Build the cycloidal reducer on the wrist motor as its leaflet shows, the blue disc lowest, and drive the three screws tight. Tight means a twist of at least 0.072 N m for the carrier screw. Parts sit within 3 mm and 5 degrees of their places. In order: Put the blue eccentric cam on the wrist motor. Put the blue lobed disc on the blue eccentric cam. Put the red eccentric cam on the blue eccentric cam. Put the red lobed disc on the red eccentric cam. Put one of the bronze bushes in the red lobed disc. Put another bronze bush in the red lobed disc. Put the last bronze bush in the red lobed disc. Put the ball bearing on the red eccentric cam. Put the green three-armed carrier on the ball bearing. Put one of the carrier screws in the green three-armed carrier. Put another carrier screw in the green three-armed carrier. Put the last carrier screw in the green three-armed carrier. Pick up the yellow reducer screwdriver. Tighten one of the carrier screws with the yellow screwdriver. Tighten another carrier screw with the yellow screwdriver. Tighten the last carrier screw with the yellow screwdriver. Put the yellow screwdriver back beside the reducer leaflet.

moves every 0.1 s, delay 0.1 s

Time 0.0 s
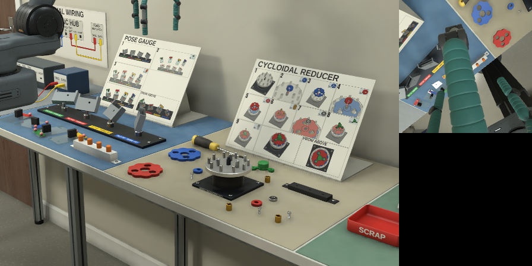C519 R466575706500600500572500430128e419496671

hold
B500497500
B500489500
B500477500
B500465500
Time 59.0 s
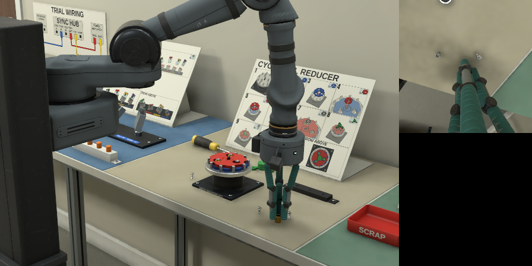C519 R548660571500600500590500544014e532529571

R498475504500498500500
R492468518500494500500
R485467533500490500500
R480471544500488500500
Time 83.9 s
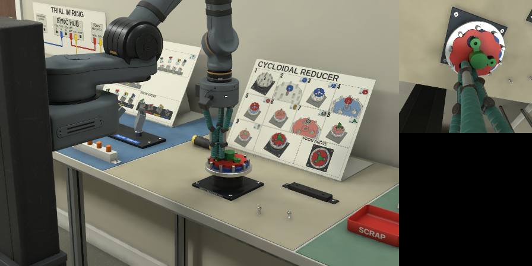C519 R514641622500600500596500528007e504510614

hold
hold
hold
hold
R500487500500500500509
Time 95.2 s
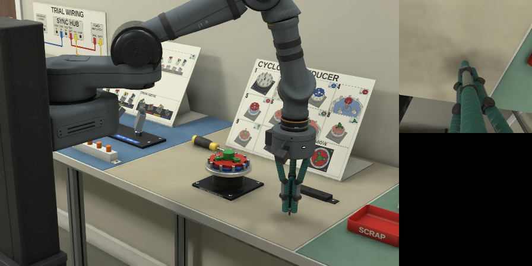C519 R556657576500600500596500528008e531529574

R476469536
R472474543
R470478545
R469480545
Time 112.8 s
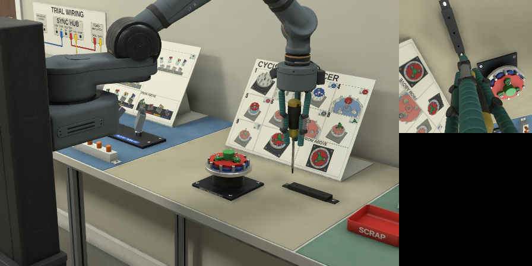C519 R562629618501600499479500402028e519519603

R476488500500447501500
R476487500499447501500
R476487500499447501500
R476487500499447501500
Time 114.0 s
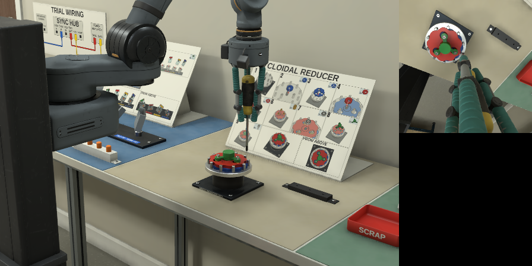C519 R531614619501600500582499557028e497499595

R489508501500462501500
R497509500500475501500
hold
R500501500500498500500
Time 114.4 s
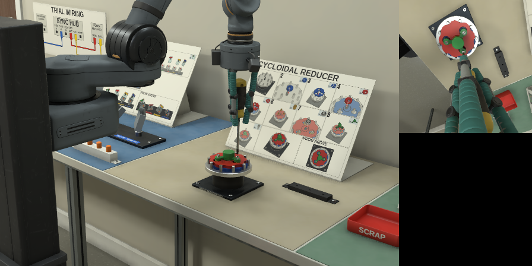C519 R527617619500600500546500589028e496499595

hold
hold
R501502500
R501504499
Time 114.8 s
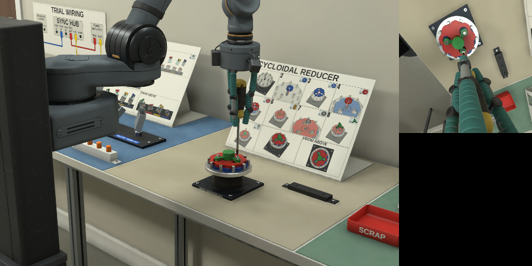C519 R527617619500600500546500589028e496499595

R500505499
R499504500500504500500
R500502500500524500500
R500502500500546500500
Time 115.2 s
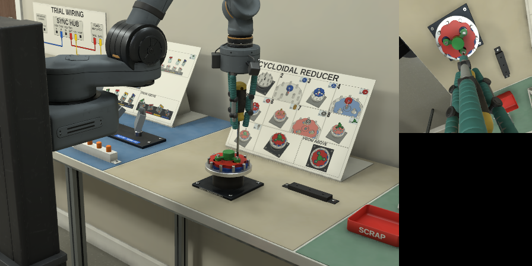C519 R527619618500600500552500586028e497500596

R500502501500557500500
R500502501501559500500
R500502501501560500500
R501502501501560500500
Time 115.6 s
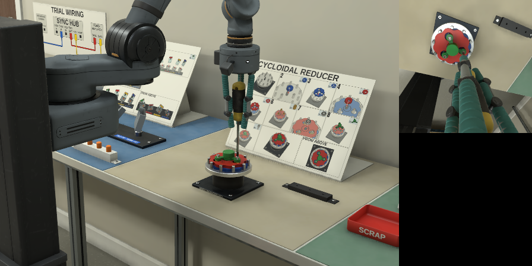C519 R527619618501600499598499520028e496499598

R501502501501560500500
R501502501501560500500
R501502501501559500500
R501502501501560500500
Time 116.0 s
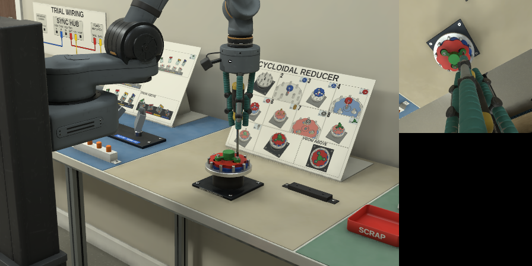C519 R527619619500600499578500437028e496499600

R501502501500560499500
R501502501500559499500
R501502500501559499500
R501502500501560499500
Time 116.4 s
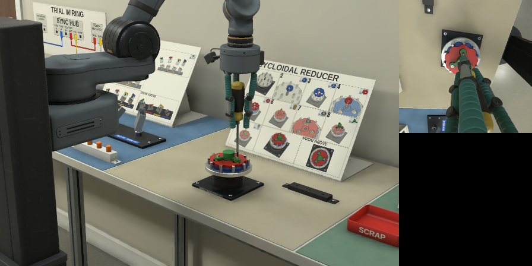C519 R527619619500600499502499400028e495499602

R501502500501560500500
R501502500500560500500
R501502500500560499500e499501504
R501502500500560499500
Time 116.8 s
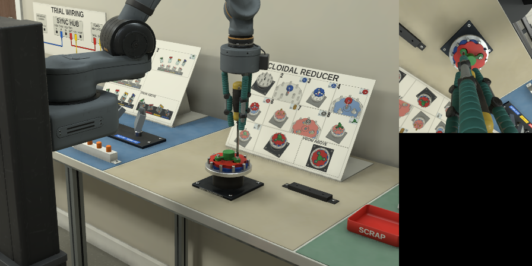C519 R527619619500600500424500435028e494499604

R501502500500560500500
R502502500500560500500
R501502500500559499500
R501502500500556499500
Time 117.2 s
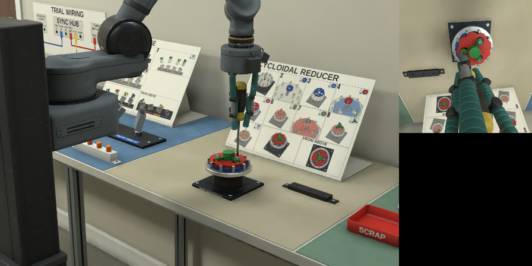C519 R527619619500600500401500517028e493499606

R501502500500536500500
hold
hold
hold
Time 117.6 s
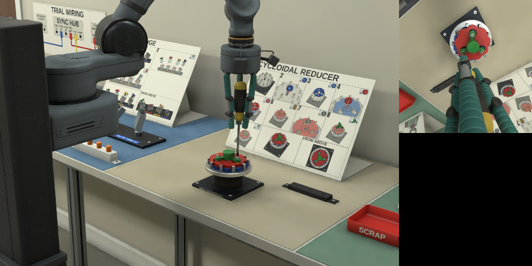C519 R527619619500600500417500556028e492500607

R500499500
R499496500499496499500
R499496501499476499500
R499498501499454500500
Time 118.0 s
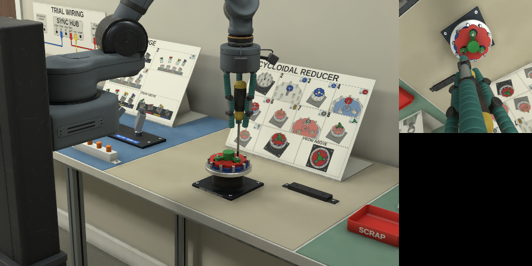C519 R527618619501600500414501551028e491499607

R500499500500443501500
R501500500500441501500
R500500500500442500500
R499500500500442500500
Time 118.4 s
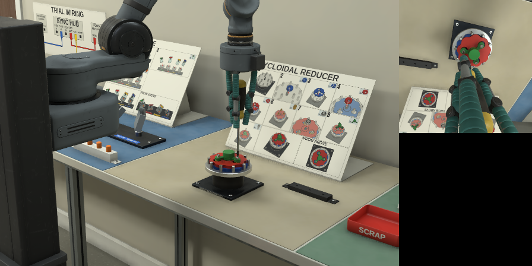C519 R527618619501600499405500470028e492498605

R499499500500441501500
R501500500500441501500
R501500500500441500500
R500500500500441500500
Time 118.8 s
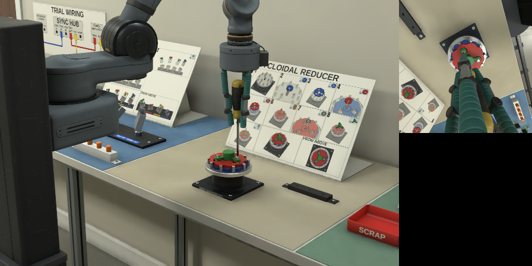C519 R527618619500600499462500408028e493498603

R499500500500441500500
R499500499500442501500
R500500499500442501500
R501500500500441500500
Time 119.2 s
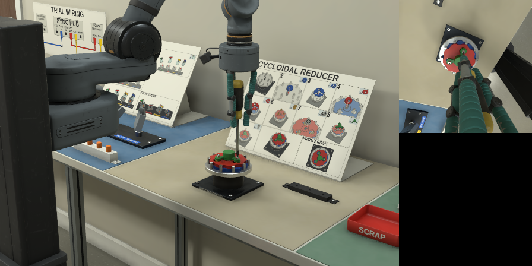C519 R526618619500600500546500411028e494498601

R500500500500441500500
R499499500499441500500
R500499500499441500500
R500500500500441500500
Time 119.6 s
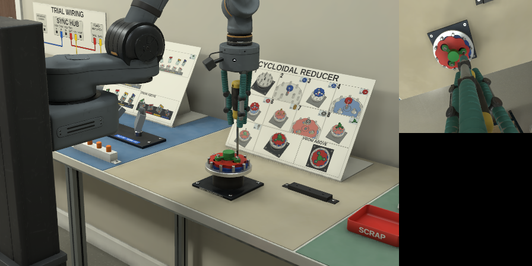C519 R527618619501600499598499479028e495498599

R500500500500441501500
R500500500500441500500
R500500500500441500500
R500500500500445500500
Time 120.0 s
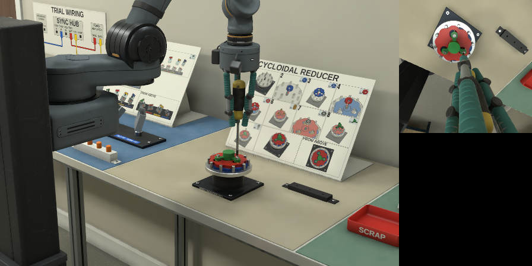C519 R527618619500600500578500562028e496499597

R500500500500466500500
R500500500500488500500
hold
hold
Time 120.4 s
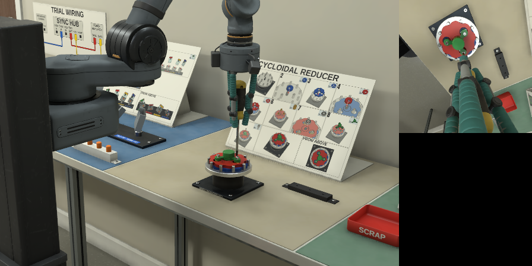C519 R527618619500600500546500589028e496499595

R501501499500500500500
R502502499
R501504499
R501505500500504499500
R500506500500524499500
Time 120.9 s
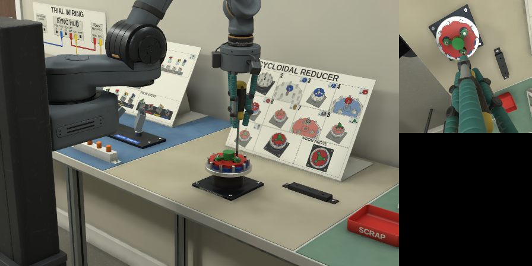C519 R527618619500600500546500589028e497500595

R501506500500546500500
R500505501500557501500
R500505501500559501500
R499505501501560500500
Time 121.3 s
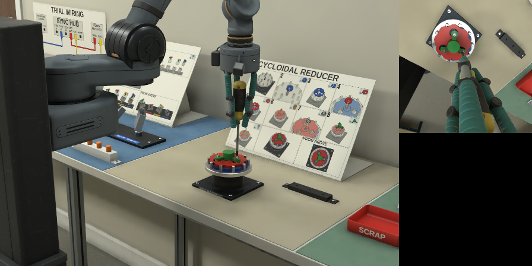C519 R527619618501600500586500550026e496499597

R499505501501560500500
R500505501501559500500
R500505502501559501500
R500505502501560500500
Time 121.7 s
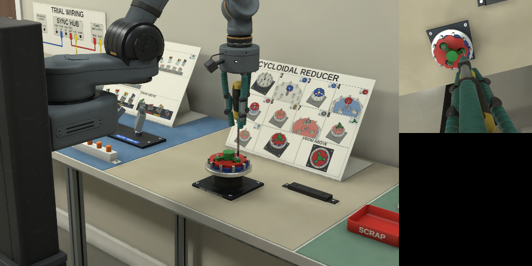C519 R527619618501600499594499466026e496499599

R500505502501560500500
R501505501501560500500
R501505501501560500500
R501505501501560499500
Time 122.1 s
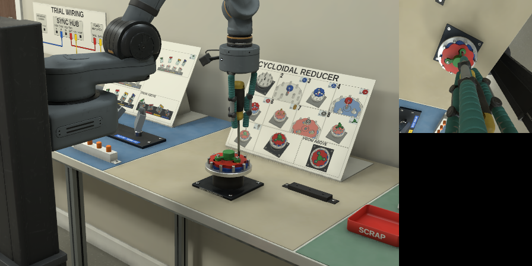C519 R526619619500600499534499406026e495499602

R501505501501560499500e501501503
R502505501501559500500e502502503
R503505501501559500500e500502505
R502505501500560499500e499502506
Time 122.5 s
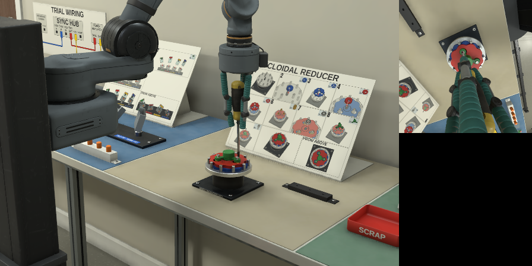C519 R526619619500600500449500414026e494499603

R502505501500560499500e498502507
R502505500500560499500e498502506
R502505500500560499500
R502505500500560499500
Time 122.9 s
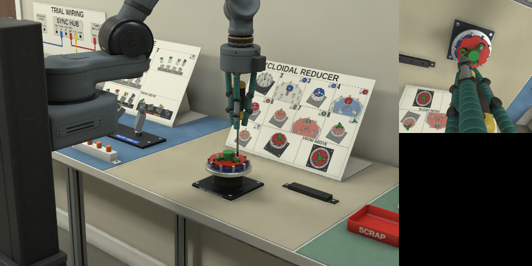C519 R527619619500600500401500485026e493499605

R501504499500556499500
R501501499500535499500
R501498499500509500500
R501498500499478500500
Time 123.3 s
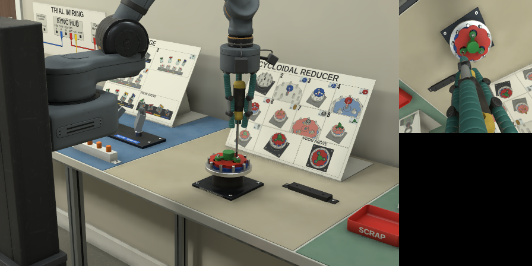C519 R527619619500600500416500555026e491499606

R500498500499454500500
R499500501500443500500
R500500501500442500500
R500500500500441500500
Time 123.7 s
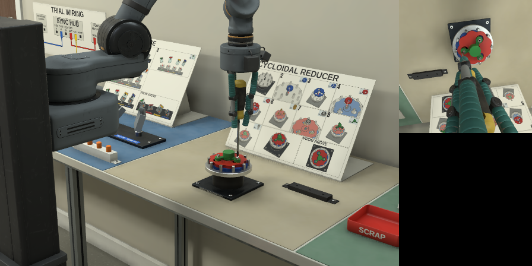C519 R527618619501600499400501503026e492499606

R500500499500441501500
R499500499500441501500
R500500500500441500500
R500500500500442500500
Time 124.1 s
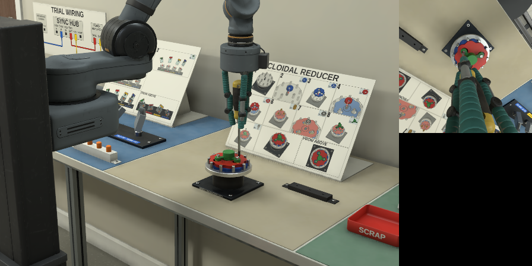C519 R527618619500600499434500425026e493498603

R499500500500441501500
R499500500500441501500
R500500500500441500500
R500499500500441500500
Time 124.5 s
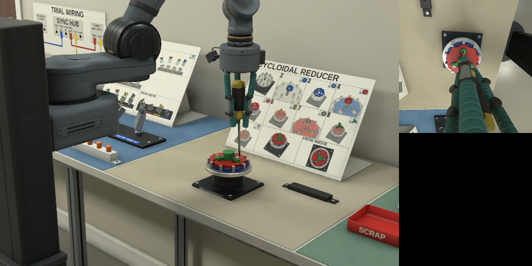C519 R527619619500600500516500401026e494498601

R500499500500441500500
R500500500500442500500
R500501499499442500500
R500500499499441500500
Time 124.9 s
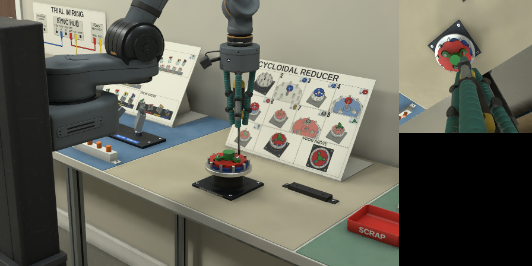C519 R527618619501600500586499449026e495499599

R500499500500441501500
R500499500500441501500
R501500500500441500500
R500501500500441500500
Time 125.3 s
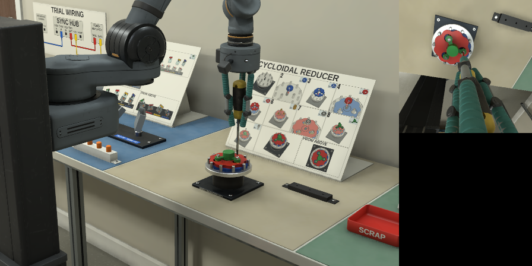C519 R527618619500600500594500533026e496499597

R500500500500445500500
R500499500500465500500
hold
R500500500500498500500
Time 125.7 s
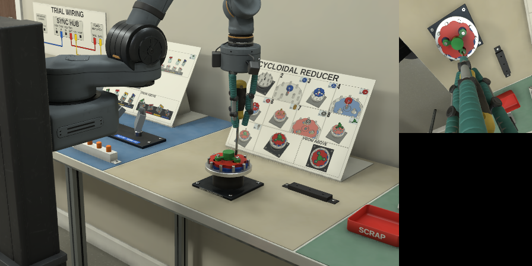C519 R527618619500600500548500588026e497500595

hold
hold
R502501499
R503503497
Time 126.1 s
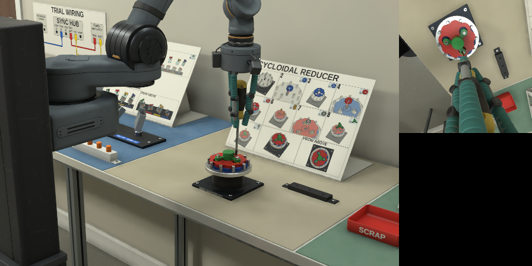C519 R527618619500600500546500589026e497500595

R503504498
R501504499500504499500
R499503499500524499500
R498502499500546499500
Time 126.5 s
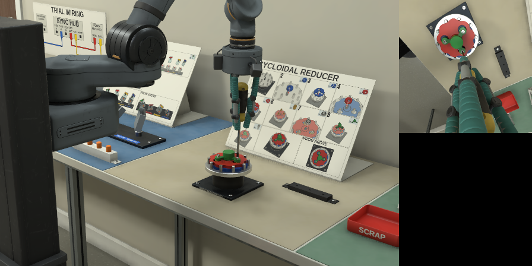C519 R528620618500600500552500586026e498501595

R499502500500557500500
R499502500501559501500
R499502500501560501500
R498502501501560500500
